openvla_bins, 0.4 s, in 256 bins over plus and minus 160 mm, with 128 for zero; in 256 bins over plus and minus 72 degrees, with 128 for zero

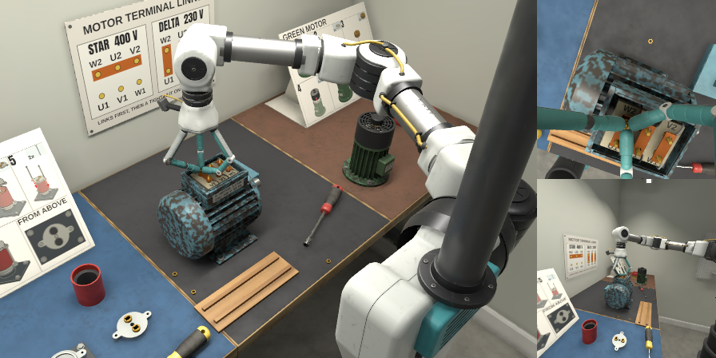R -150 -2 1166, -5 76 64, 79 -36 49, 5, tips 0 -8 166, 7 5 167, -8 5 168. Base. Camera 947, 5 -76 -65

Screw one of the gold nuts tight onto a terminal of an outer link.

128 129 128 124 197 186 0 128 128 128 128 128 128 128 128 128 128 128 128
